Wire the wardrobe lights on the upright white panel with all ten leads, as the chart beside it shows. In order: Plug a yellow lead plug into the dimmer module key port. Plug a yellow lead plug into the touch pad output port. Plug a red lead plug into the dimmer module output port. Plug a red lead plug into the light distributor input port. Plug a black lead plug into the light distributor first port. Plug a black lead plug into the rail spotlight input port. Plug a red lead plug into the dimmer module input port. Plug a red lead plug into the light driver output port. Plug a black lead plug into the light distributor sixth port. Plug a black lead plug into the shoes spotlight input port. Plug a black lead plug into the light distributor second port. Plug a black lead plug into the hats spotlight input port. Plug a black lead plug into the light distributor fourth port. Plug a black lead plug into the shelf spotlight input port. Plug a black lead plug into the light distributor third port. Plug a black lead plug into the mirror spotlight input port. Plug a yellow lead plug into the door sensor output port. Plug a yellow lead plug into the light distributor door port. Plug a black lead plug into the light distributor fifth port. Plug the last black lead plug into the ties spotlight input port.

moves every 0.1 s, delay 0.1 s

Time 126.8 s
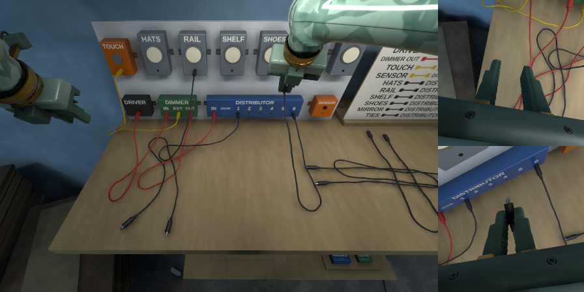C545 R546563368510587549598500480010e594516292 L423568336501586551600499499027e371517257 E500545

R501493529501489500500
R500499519501492500500
R500501509
hold
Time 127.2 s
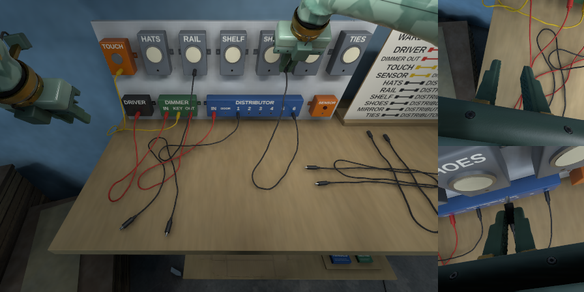C545 R546558378501587549600500497010e590519295 L423568336501586551600499499027e371517257 E500545

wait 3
R500499499
hold
hold
R495501499
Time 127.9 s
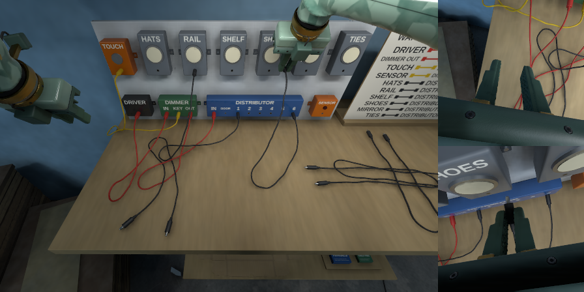C545 R546558380500587550600500499010e590519295 L423568336501586551600499499027e371517257 E500545

R490503500
R485508500
R484512501
R488513503500500499500
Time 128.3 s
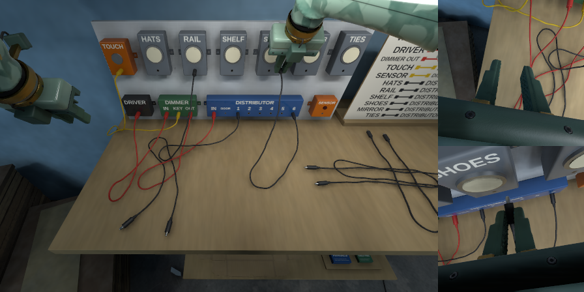C545 R543559380500587550600500499010e587520296 L423568336501586551600499499027e371517257 E500545

R493511505
R497506506
R499502506
R500499506
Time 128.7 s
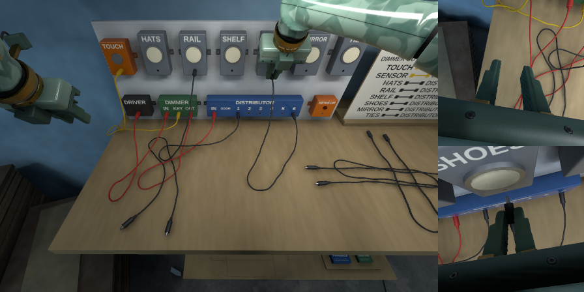C545 R539564382501587549600499499010e583522298 L423568336501586551600499499027e371517257 E500545

R500499506
R501499507
R501500509
R501500510
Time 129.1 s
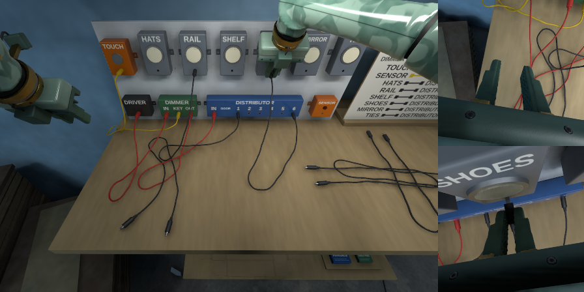C545 R539564385501587549600500499010e581523299 L423568336501586551600499499027e371517257 E500545

R501501510501500500500
R502501510
hold
hold
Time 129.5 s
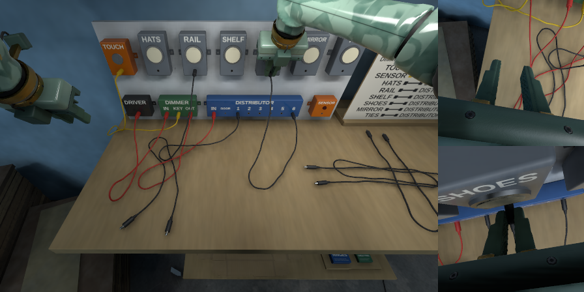C545 R539564387500588548600500500010e578524301 L423568336501586551600499499027e371517258 E500545

hold
R501500503
R500499500502501500514
R500499499
hold
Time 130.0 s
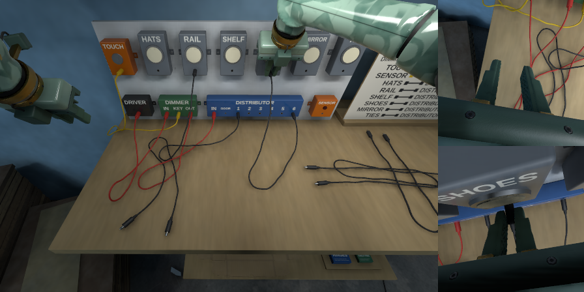C545 R539564387501587549600500499024e579523300 L423568336501586551600499499027e371517257 E500545

hold
R500498499
R500494497
R500488492
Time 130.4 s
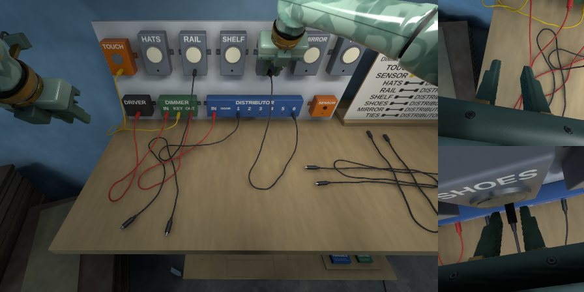C545 R539564386501587550600500499024e579523299 L423568336501586551600499499027e371517257 E500545

R499481479500499500500
R497478466500497500500e525480488
R494483456500490500500
R490490449500482500522
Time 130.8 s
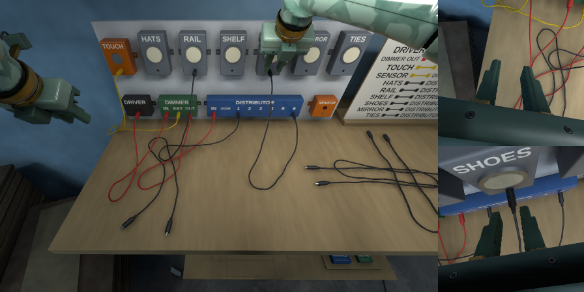C545 R538557378500587550600500500024e585518296 L423568336501586551600499499027e371517257 E500545

R486497447500474500500
R482503447500469499500
R478508448499467499500
R474512450499467499500
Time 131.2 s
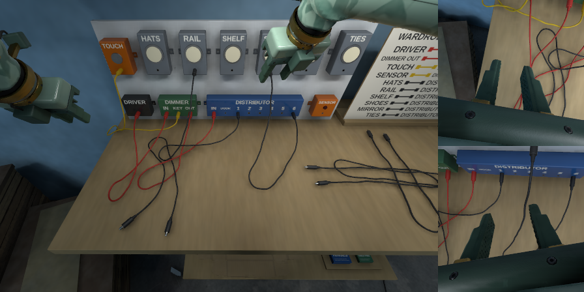C545 R532555357484586548594499534046e600517289 L423568336501586551600499499027e371517257 E500545

R471517453498467498500
R468521456496466496500
R464523460495466494500
R462525463494466492500
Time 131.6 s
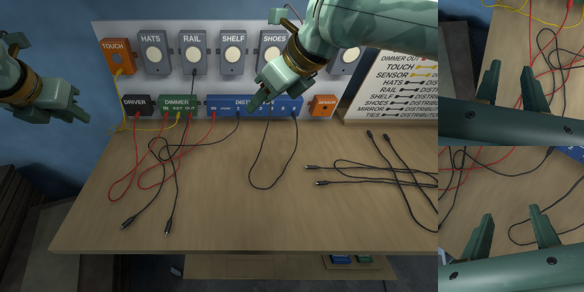C545 R521562338467588533568498573046e604523288 L423568336501586551600499499027e371517257 E500545

R461527467495467490500
R461528470496467489500
R461528472497467488500
R461527474499468488500
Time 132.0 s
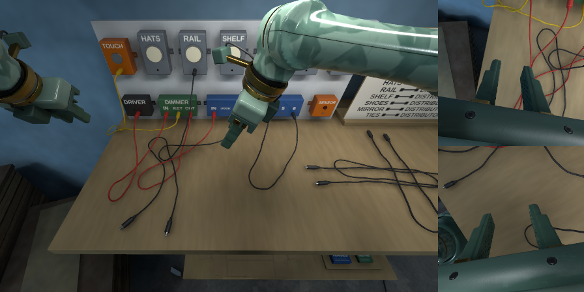C545 R505573324469595510525498597046e591527296 L423568336501586551600500499027e371517257 E500545

R460527475500468492500
R460527475501468497500
R461527474500468500500
R463528474500468502500
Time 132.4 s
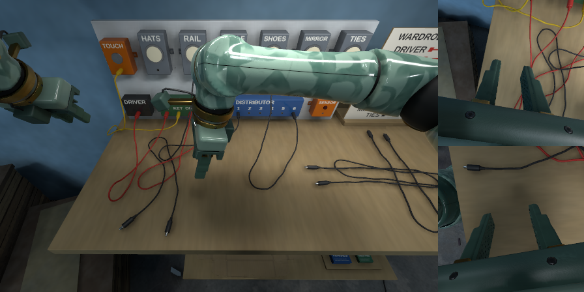C545 R488585313480598496477499597046e571533302 L423568336501586551600499499027e371517257 E500545

R467532474497467507500
R473536476493467512500
R483537482490468513500
R492534489489470511500
